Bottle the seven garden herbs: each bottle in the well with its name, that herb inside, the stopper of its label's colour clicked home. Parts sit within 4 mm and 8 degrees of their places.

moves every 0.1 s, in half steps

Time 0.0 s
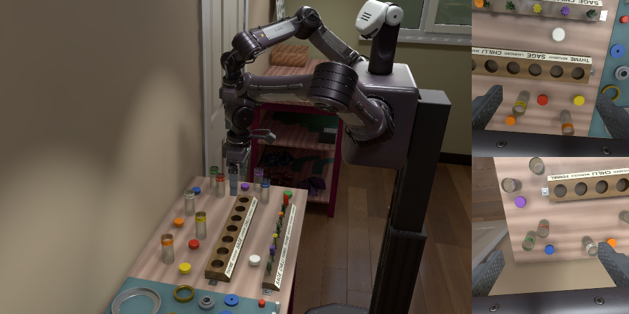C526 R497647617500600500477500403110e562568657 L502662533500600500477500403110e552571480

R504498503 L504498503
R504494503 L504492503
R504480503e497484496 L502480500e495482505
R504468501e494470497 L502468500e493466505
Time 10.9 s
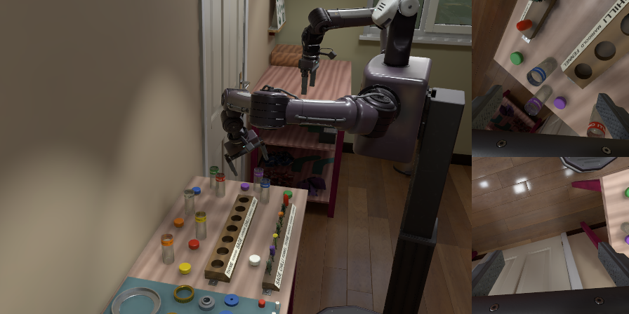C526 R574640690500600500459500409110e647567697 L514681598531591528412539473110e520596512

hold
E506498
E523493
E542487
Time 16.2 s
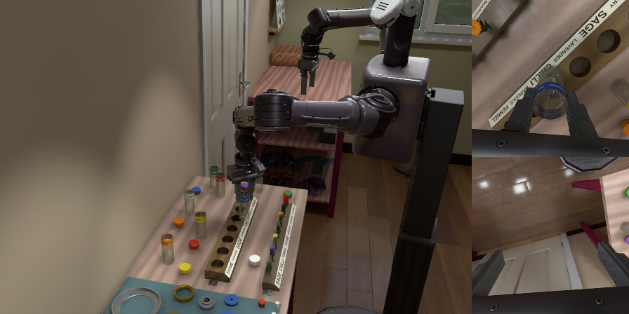C526 R573640690500600500459500409110e647567697 L506698567500600500411500455034e524596502

L462498405
L460498405e533500440
L459498407e532508448
L463498410e531522452
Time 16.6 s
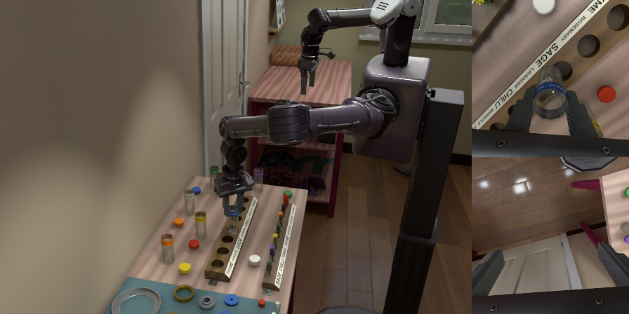C526 R573640689500600500459500409110e647567697 L497698546500600500411500455034e532597488

L468502416
L473508435
L482512459
L493508481
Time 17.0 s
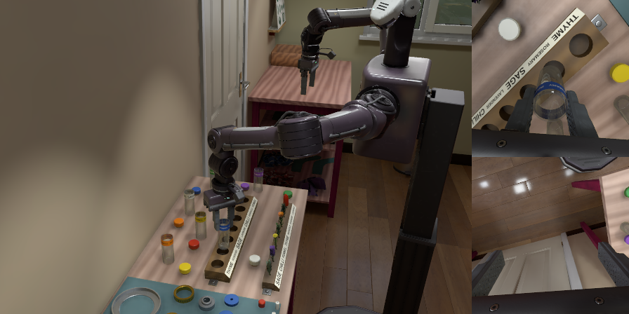C526 R573640689500600500459500409110e647567697 L491699532500600500411500455034e537601481

hold
L504498501
hold
hold
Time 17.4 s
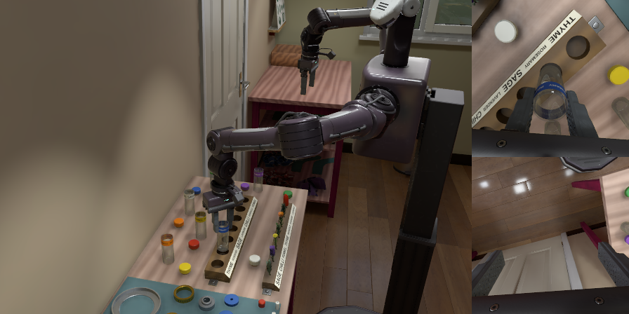C526 R573640689500600500459500409110e647567697 L491700531500600500411500455034e537601481

hold
hold
L502498502
hold
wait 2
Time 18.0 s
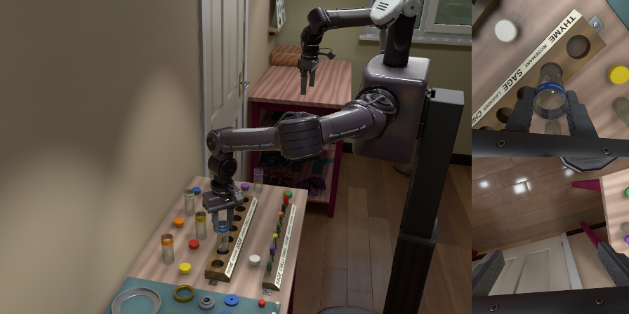C526 R573640689500600500459500409110e647567697 L490700531500600500411500455034e537601481

L502502498
L502508498
L502520498
L500528500
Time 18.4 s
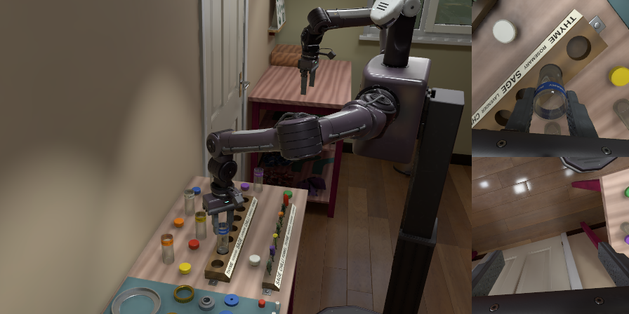C526 R573640689500600500459500409110e647567697 L490703531500600500411500455034e536602482

L502530500e491516509
L502526500
L502516498
hold
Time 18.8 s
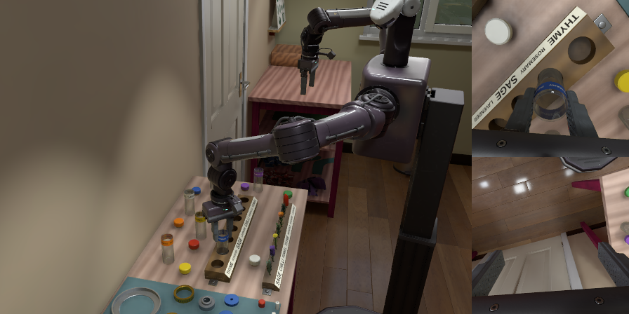C526 R573640689500600500459500409110e647567697 L490708531500600500411500455034e535604483

hold
hold
L504500501500500500522
hold
L502500498
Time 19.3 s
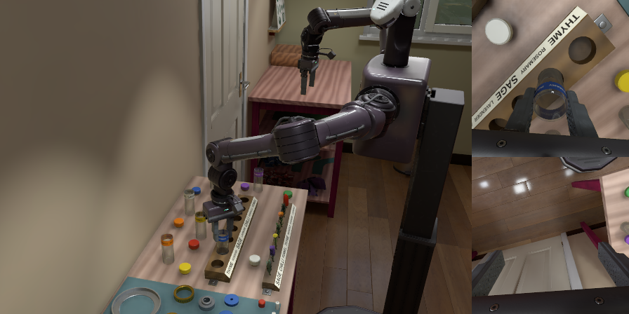C526 R573640689500600500459500409110e647567697 L490708531500600500411500455039e535604483

L502500498
hold
hold
L502494502
L494472515
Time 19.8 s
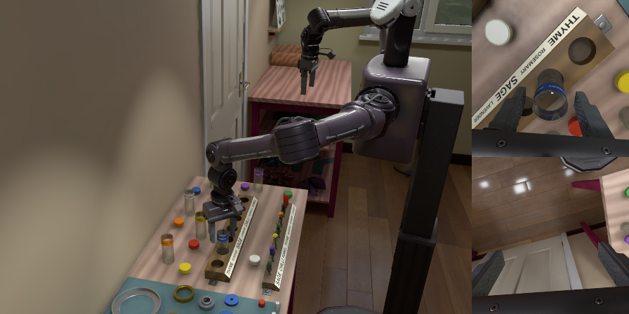C526 R573640689500600500459500409110e647567697 L490709530500600500411500455056e535604483

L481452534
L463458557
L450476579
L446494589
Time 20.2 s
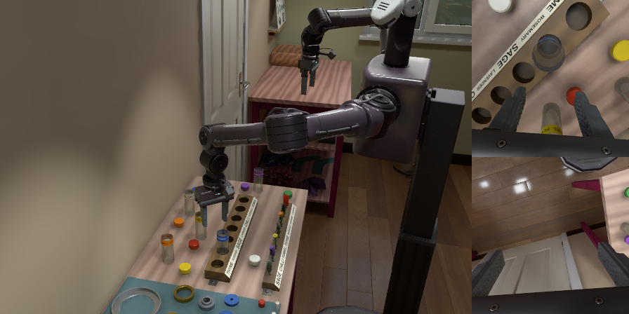C526 R573640689500600500459500409110e647567697 L484701540500600500411500455056e528602493

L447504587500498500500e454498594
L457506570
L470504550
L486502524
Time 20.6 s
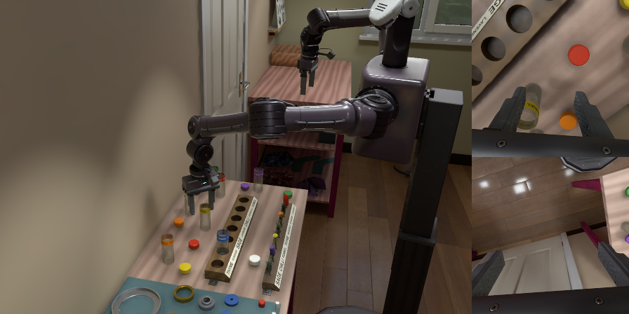C526 R573640690500600500459500409110e647567697 L472702559500600500411500454056e520602510

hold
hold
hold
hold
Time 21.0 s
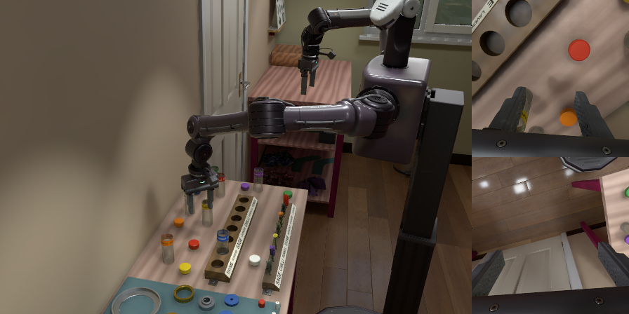C526 R573640689500600500459500409110e647567697 L472702559500600500411500454056e520602511

hold
L507496521
L513494546
L517496563502502500500
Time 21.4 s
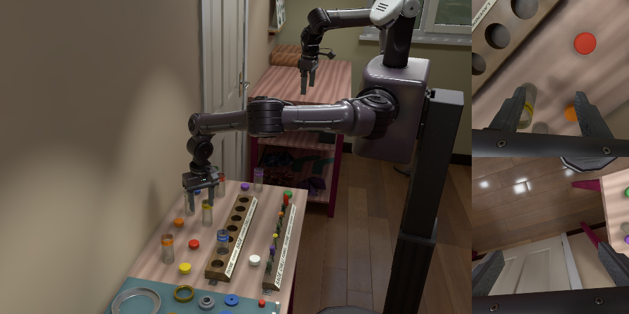C526 R573640689500600500459500409110e647567697 L472702565500600500411500455056e519602514

L518498569
L515502561
L512504544
L507502521
